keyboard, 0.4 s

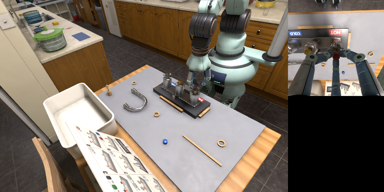R 182 451 562, 0 100 0, 13 0 -99, 15, tips 0 -15 146, 14 8 146, -13 7 146. Base. Camera 1472, -8 66 75, 99 12 0

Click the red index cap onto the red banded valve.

> d3 f1 w3 q2 x15
